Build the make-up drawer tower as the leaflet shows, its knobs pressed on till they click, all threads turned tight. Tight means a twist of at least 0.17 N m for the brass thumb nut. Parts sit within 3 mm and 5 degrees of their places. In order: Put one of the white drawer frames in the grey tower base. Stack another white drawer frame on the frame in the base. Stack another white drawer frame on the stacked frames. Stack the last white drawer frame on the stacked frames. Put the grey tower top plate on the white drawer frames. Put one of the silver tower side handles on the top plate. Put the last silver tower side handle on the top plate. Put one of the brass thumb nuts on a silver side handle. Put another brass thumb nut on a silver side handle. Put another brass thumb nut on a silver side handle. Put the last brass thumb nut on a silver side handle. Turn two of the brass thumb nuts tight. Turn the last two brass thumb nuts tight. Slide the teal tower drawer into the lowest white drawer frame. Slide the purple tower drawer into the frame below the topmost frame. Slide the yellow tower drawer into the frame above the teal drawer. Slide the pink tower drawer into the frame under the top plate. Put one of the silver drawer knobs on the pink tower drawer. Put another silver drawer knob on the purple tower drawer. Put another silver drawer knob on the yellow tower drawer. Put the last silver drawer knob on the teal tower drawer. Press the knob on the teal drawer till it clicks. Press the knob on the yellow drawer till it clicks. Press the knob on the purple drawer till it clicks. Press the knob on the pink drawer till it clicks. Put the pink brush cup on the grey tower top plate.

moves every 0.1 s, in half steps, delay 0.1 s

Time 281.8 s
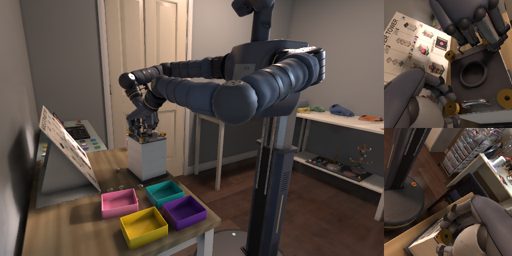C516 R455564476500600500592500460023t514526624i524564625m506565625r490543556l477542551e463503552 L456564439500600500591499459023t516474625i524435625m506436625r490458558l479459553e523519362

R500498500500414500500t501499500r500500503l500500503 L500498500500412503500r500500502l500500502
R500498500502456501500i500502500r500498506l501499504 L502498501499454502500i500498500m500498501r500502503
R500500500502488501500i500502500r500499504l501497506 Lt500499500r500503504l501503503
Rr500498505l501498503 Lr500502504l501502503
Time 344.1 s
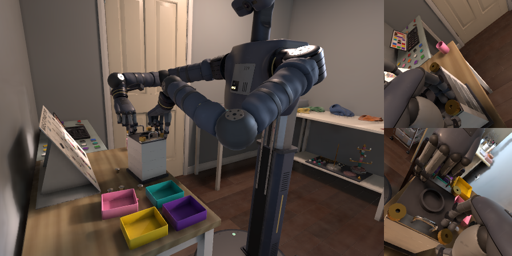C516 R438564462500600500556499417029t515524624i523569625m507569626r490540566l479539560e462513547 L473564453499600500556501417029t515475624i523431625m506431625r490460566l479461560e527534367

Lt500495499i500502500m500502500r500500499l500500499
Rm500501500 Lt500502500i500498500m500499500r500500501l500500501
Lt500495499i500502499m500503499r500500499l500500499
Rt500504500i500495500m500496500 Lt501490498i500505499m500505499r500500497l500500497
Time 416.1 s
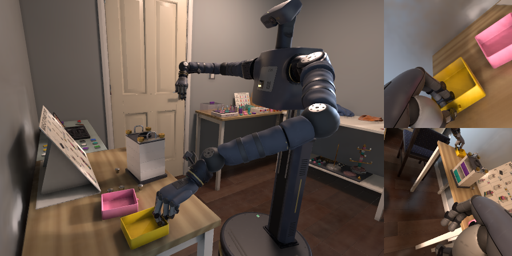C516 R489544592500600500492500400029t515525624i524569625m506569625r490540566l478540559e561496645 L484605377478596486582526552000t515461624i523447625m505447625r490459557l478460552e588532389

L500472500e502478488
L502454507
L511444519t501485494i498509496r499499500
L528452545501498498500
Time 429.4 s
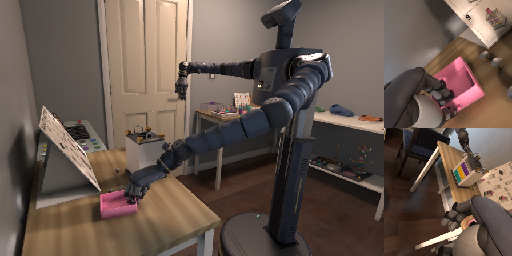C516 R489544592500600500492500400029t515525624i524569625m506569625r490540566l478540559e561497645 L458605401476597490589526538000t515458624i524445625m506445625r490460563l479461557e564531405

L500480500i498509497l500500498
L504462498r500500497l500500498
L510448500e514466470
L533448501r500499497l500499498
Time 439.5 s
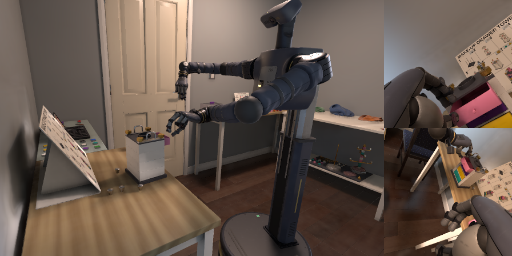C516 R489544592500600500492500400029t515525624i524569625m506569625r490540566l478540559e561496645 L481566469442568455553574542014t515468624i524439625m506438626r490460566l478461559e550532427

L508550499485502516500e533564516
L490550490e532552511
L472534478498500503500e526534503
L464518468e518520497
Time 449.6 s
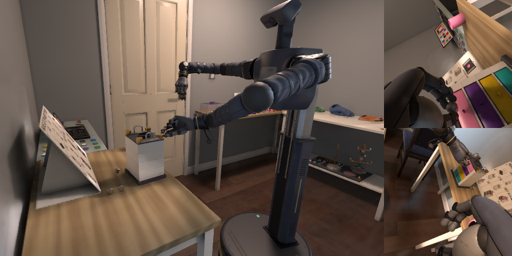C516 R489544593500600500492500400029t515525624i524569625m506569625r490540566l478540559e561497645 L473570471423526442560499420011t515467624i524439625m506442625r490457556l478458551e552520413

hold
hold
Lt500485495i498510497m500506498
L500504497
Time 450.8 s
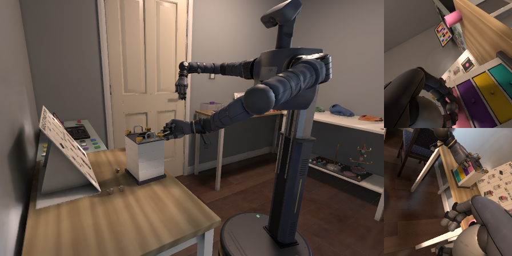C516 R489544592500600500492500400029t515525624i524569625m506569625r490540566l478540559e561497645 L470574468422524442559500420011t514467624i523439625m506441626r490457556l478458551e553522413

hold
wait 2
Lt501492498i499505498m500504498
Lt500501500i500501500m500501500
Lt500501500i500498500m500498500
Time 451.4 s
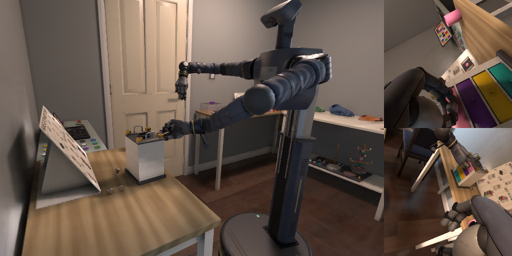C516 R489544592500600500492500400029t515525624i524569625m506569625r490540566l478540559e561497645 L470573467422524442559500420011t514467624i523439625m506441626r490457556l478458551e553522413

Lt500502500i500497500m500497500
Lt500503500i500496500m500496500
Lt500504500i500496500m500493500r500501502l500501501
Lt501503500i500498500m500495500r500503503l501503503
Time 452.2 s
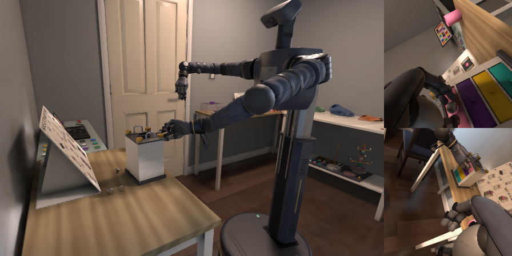C516 R489544592500600500492500400029t515525624i524569625m506569625r490540566l478540559e561497645 L470573467422524442559500420023t515472624i524434626m506434626r490459561l479461555e553522412

L511500509e495498506
L527496508501500498500r500500502
L540490501505500491500r500500502l501500502
L553482481511500483500r500500502
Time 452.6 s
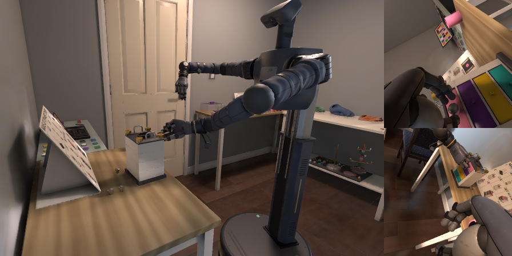C516 R489544592500600500492500400029t515525624i524569625m506569625r490540566l478540559e561497645 L472573469422525443559500420023t515472624i524434626m507434626r490459563l478461557e553521412

L559472455519500477500r500500502e542454431
L566468437522500472500l500500501e557438420
L567464433522500469500e571436418
L565466434522500469500e580436423
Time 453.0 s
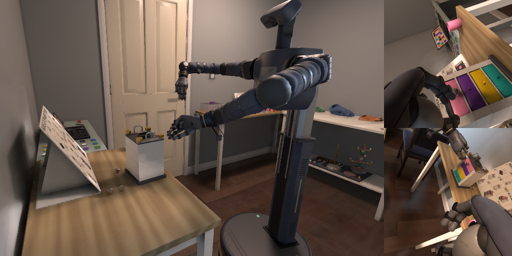C516 R489544592500600499492499400029t515525624i524569625m506569625r490540566l478540559e561497645 L485569461427543447559500419023t515472624i524434626m507434626r490459565l479461559e561513400

L564466433522500469500
L564466433523500468500
L564466433523500468500
L565468432523500468500
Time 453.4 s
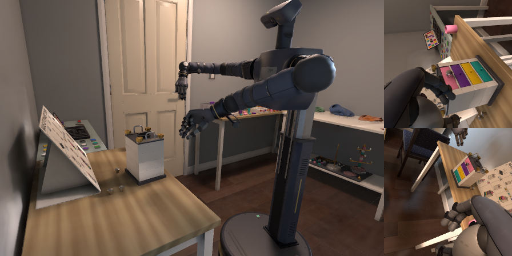C516 R489544592500600499492499400029t515525624i524569625m506569625r490540566l478540559e561497645 L499563448439566456559500419023t515472624i524434626m507434626r490459566l479461559e579500385

L565468432522500466500
L560468435522500469500e595442481
L556470440521500471500e590460487
L552472442520498472500e584494491
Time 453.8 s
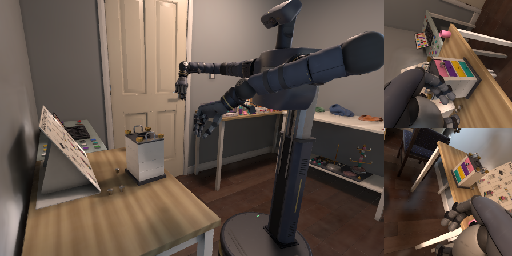C516 R489544592500600499492500400029t515525624i524569625m506569625r490540566l478540559e561497645 L513557434457584468558499419023t515472624i524434626m507434626r490459566l479461559e601488377

L554472438520498472500e586526492
L557470435521500471500e581538495
L562472432522502469500
L561472433523502468500
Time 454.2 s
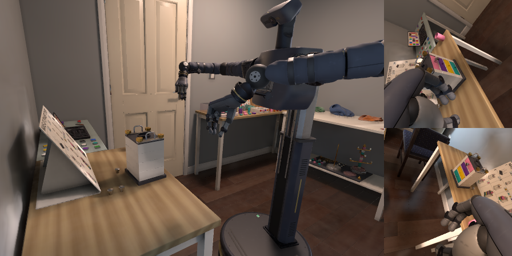C516 R489544592500600499492499400029t515525624i524569625m506569625r490540566l478540559e561497645 L525551422475595481559500419023t515472624i524434626m507434626r490459566l479461559e620491375

L554472438521500471500
L547476448517500475500
L534484461512500482500
L521490473507500488500
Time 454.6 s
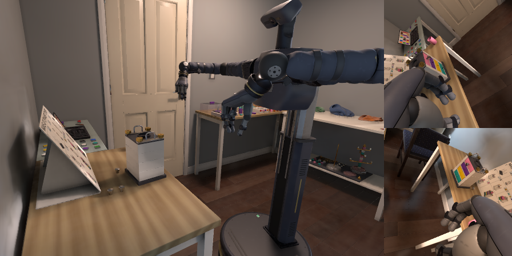C516 R489544592500600499492500400029t515525624i524569625m506569625r490540566l478540559e561497645 L538545410494600497558501419023t515472624i524434626m507434626r490459566l479461559e630495376

L510496488503500493500
hold
hold
hold
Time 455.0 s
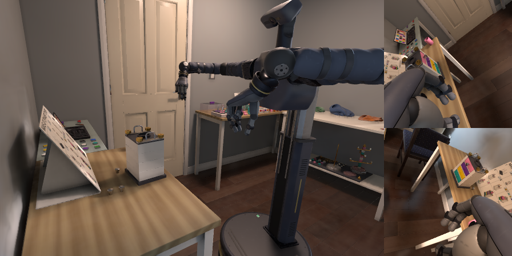C516 R489544592500600500492500400029t515525624i524569625m506569625r490540566l478540559e561497645 L541544407500600501558501419023t515472624i524434626m507434626r490459566l479461559e631495376

hold
hold
L498500499
L498500499
hold
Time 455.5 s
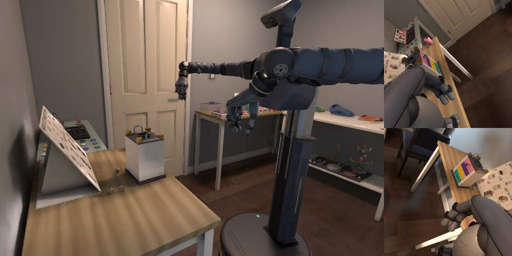C516 R489544592500600500492500400029t515525624i524569625m506569625r490540566l478540559e561497645 L541544407500600500558500419023t515472624i524434626m507434626r490459566l479461559e630495376

hold
B503500495
B514500482
R499500502 L497502500 B528499464
B540498448
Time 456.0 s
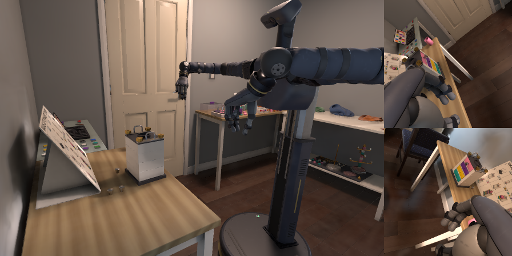C516 R490544594500600500491500400029t515525624i524569625m506569625r490540566l478540559e561497645 L538544408499600500557501418023t515472624i524434626m507434626r490459566l479461559e626495376

R488508503 B546497439
L490502503498502499500 B548497439
B543498445
B534499457
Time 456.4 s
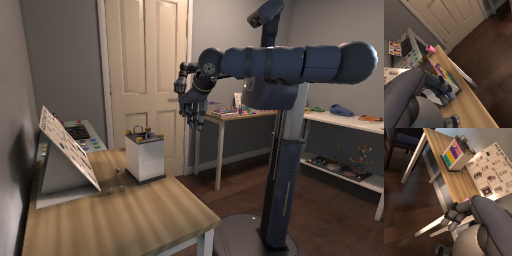C516 R485545612500600500474500403029t515525624i524569625m506569625r490540566l478540559e566497650 L500545420500600500542500409023t515472624i524434626m507434626r490459566l479461559e583495373

B521499473
hold
R505496494 L509498495
hold
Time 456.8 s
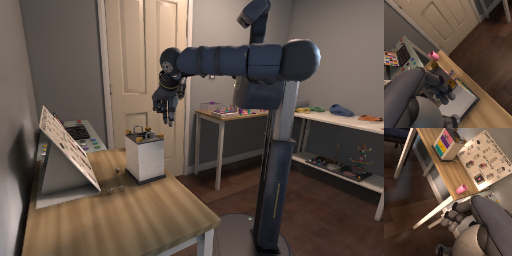C516 R484545621500600499465499406029t515525624i524569625m506569625r490540566l478540559e568497652 L482545429500600500533499406023t515472624i524434626m507434626r490459566l479461559e561495375

hold
L496500502
R495502503
hold
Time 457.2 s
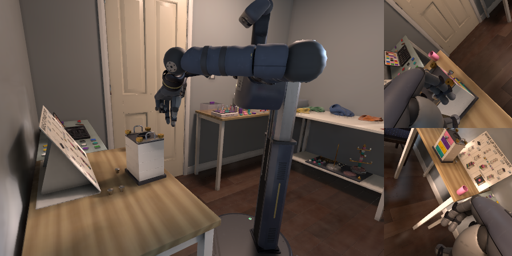C516 R485544620500600500466500406029t515525624i524569625m506569625r490540566l478540559e568497652 L484544428500600500533500406023t515472624i524434626m507434626r490459566l479461559e562495374

hold
hold
hold
L488506498501498498500t500502500i500498500m500498500
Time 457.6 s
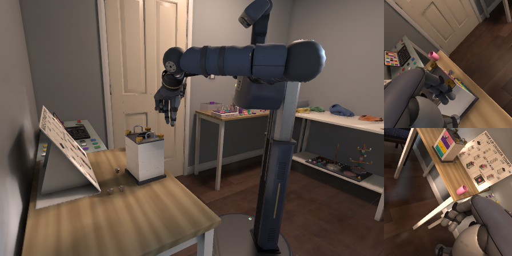C516 R485544621500600500466500406029t515525624i524569625m506569625r490540566l478540559e568497652 L484544428500600500533500406023t515472624i524434626m507434626r490459566l479461559e562495374

L475512496501494498500
L453524491502490497500t500502500
L433534488505484494500
L414544485506480492500
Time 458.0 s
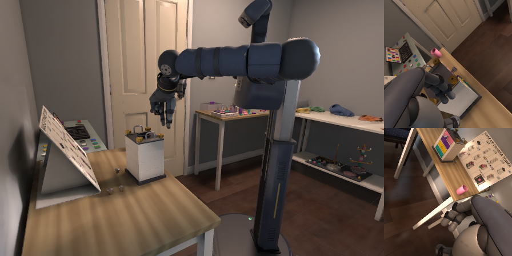C516 R485544621500600500466500406029t515525624i524569625m506569625r490540566l478540559e568497652 L479547427501600501537500407027t515474624i524432626m507432626r490459566l479461559e558493375

L404550485506478492500
L406556483506476492500e415494529
L413562484506476492500
L424572486506474492500
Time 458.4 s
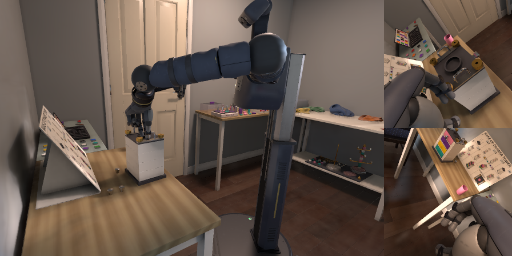C516 R484544621500600500466500406029t515525624i524569625m506569625r490540566l478540559e568497652 L460557424507600506551502414027t514474624i524432626m507432626r490459566l479461559e540491380

L433582488507474491500
L442590489507474491500
L451596491506474492500e450564534
L461592492506474492500e465572531
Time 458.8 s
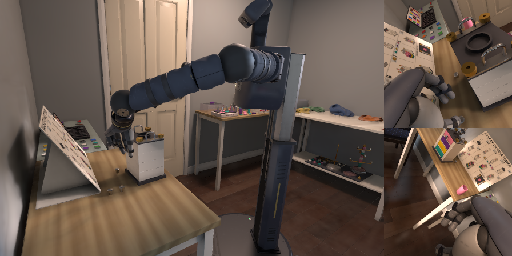C516 R485544621500600500466500406029t515525624i524569625m506569625r490540566l478540559e568497652 L446574422513598514566502425027t514474624i524432626m507432626r490459566l479461559e526498388

L471582492506478492500e476572530
L481558495504484495500e484552523
L490536497501490498500e489530514
L494516498e498514506
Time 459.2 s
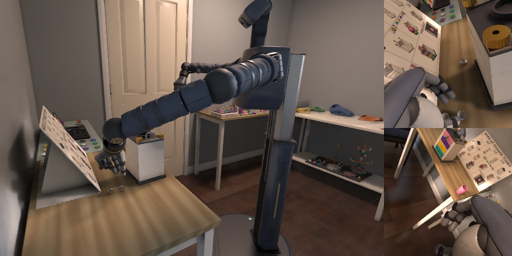C516 R485544621500600500466500406029t515525624i524569625m506569625r490540566l478540559e568497652 L439591421516597520577500436027t514474624i524432626m507432626r490459566l479461559e519512394

L500506500500498500500
hold
hold
hold
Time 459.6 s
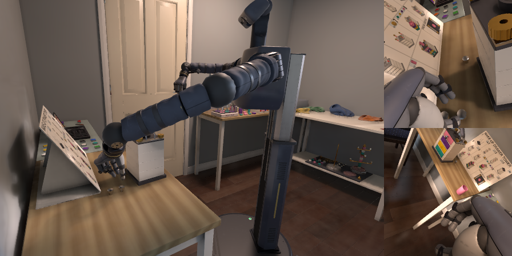C516 R485544621500600500466500406029t515525624i524569625m506569625r490540566l478540559e568497652 L438593421516597521579500438027t514474624i524432626m507432626r490459566l479461559e519514395

hold
L500498500
hold
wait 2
L499512502
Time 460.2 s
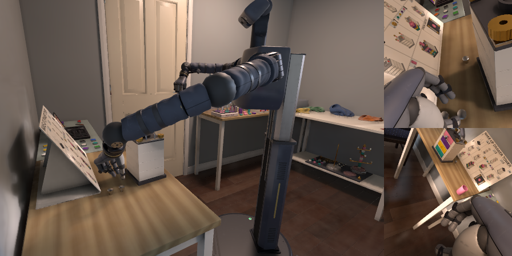C516 R485544621500600500466500406029t515525624i524569625m506569625r490540566l478540559e568497652 L438593421516597521579500438027t514474624i524432626m507432626r490459566l479461559e519514395

L500526503
L503542505
L505548507
L505544507
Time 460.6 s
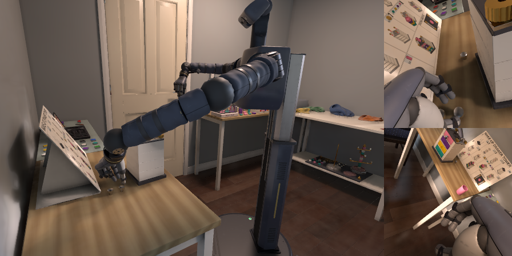C516 R485544621500600500466500406029t515525624i524569625m506569625r490540566l478540559e568497652 L439599421516597521579500438027t514474624i524432626m507432626r490459566l479461559e518517397

L503532502
L500520503
L502512501
hold
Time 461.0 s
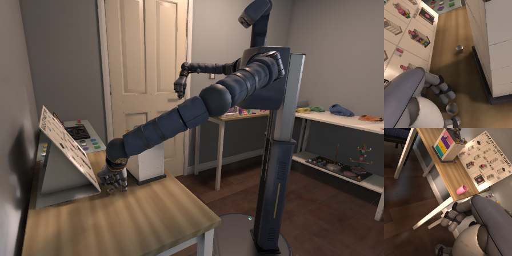C516 R485544621500600500466500406029t515525624i524569625m506569625r490540566l478540559e568497652 L439605422516597521579500438027t514474624i524432626m507432626r490459566l479461559e517522399

hold
L500500500t501495500i500505500m500505500
Li500506500m500506500
Lt500495500i500506500m500506500
Lt500496500i500506500m500506500
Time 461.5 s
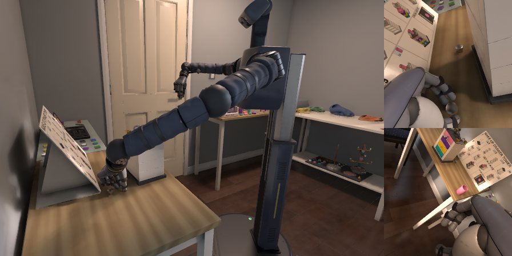C516 R485544621500600500466500406029t515525624i524569625m506569625r490540566l478540559e568497652 L439606422516597521579500438020t515471624i524436626m507435626r490459566l479461559e517522399

Lt500496500i500506500m500506500
Lt500501500i500506500m500504500
Lt500495499i499502499m499503499
Lt501488496i499504498m499505497r500500498l500500498
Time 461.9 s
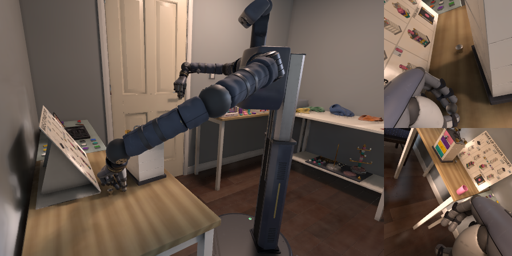C516 R485544621500600500466500406029t515525624i524569625m506569625r490540566l478540559e568497652 L439606422516597521579500438014t515470625i524441626m507440627r490459566l479461559e517522399

Lt502480494i499506497m499507496r500500497l501500497
Li499507497
Li498509497m500508496r500500497l501499497
Lm500509496r500500497
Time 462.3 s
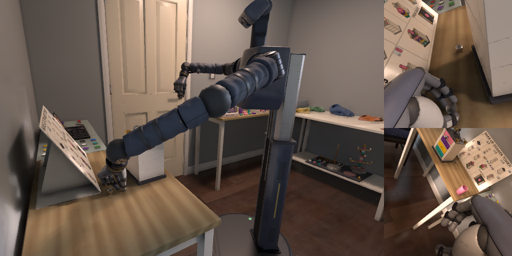C516 R485544621500600500466500406029t515525624i524569625m506569625r490540566l478540559e568497652 L439606422516597521579500438012t515467624i524441626m506441626r490459563l479461557e517522399

Ll500500498
Lr500500497l500500498
hold
L500496500t501483494r500499497l500499498
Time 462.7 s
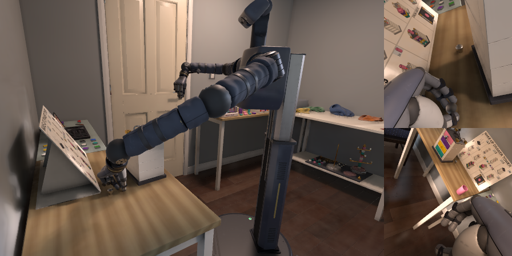C516 R485544621500600500466500406029t515525624i524569625m506569625r490540566l478540559e568497652 L439606422516597521579500438012t515468624i523441626m506441625r491460559l479460554e517522399

L500482500
L503468500499500502500
L514462496494500508500r499499499l500499499
L526468493488500516500
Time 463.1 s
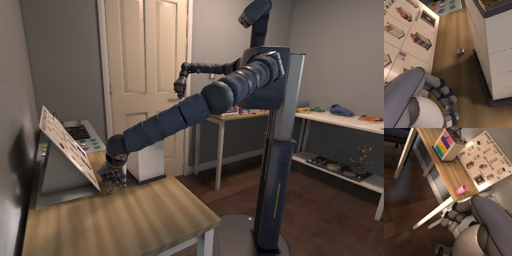C516 R484544621500600500466500406029t515525624i524569625m506569625r490540566l478540559e568497652 L439601422515597520579500438012t515468624i524441626m506441626r491459557l479460552e518520397

L539478490483500522500
L547488489479500527500r500499499l500499499
L550494489479500529500
L549494490479500529500
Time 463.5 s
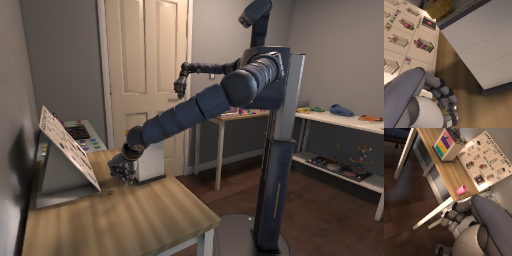C516 R485544621500600500466500406029t515525624i524569625m506569625r490540566l478540559e568497652 L447598419498600506578505438012t515468624i524441626m506441626r490458556l478458551e530512387

L539496493481500523500
L528496494486502517500
L522500492489500514500
L522500495490500512500
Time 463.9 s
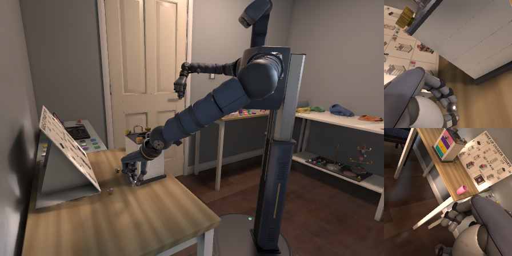C516 R485544621500600500466500406029t515525624i524569625m506569625r490540566l478540559e568497652 L454597417482598494577510437012t515468624i524441626m506441626r490457556l478458551e540506381

L525500504493502512500
L526500503493502512500
L524500496490500512500e551532487
L520498491490498512500e543524491
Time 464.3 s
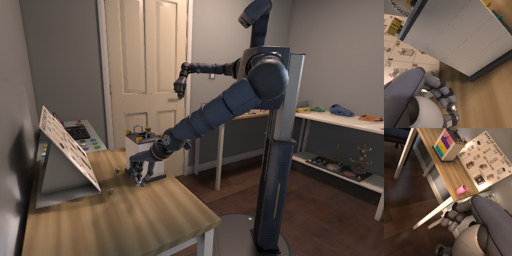C516 R485544621500600500466500406029t515525624i524569625m506569625r490540566l478540559e568497652 L459597417473596488575514435012t515468624i524441626m506441626r490457556l478458551e546506378

L517498491489500514500e539520493
L522500492488500516500e543522494
L527498491486500517500t500483495e545520495
L532498489485500519500e545512495
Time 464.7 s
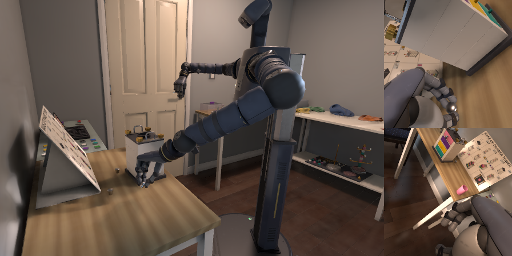C516 R485544621500600500466500406029t515525624i524569625m506569625r490540566l478540559e568497652 L463596415463591481574516435012t515468624i523441626m506441626r490457556l478458551e555511377

L534498489483500522500
L537498492482500526500
L542498495480500528500
L547496505479500529500
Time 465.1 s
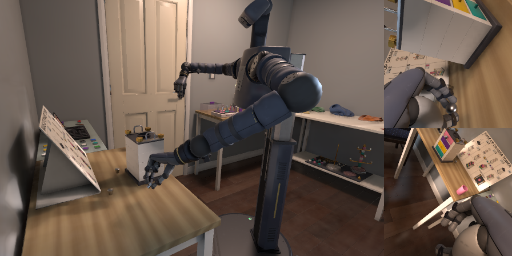C516 R485544621500600500466500406029t515525624i524569625m506569625r490540566l478540559e568497652 L470595412449580470571520433012t515468624i523441626m506441626r490457556l478458551e564512376

L550490517478502531500
L553486532476502530500
L558484546476500530500
L559480560478500531500
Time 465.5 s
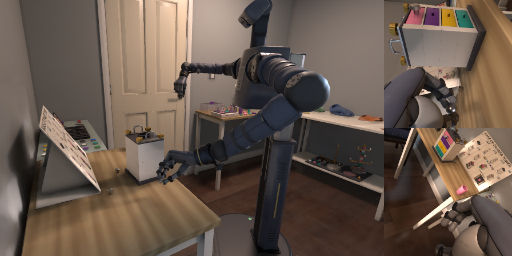C516 R485544621500600500466500406029t515525624i524569625m506569625r490540566l478540559e568497652 L480592416433562459566524429012t515468624i523441626m506441626r490457556l478458551e568512375

L558476572478500531500
L552476580478500528500
L541476584480498525500
L524478586484500520500
